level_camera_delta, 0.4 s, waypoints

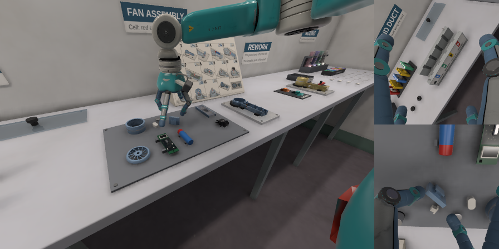R -44 198 403, 0 100 3, -98 0 22, 43, tips 0 -28 123, 96 0 108, 0 28 123, -96 0 108. L -411 -122 -168, -14 62 77, 98 -1 19, 126, tips 0 73 123, 73 0 123, 0 -73 123, -73 0 123. Base. Head -38 32. Camera 246, 0 52 85, 100 0 0

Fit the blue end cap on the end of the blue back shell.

R500520500501499501501t500500500i500500500m500500500r500500500 L500500500 B500500500
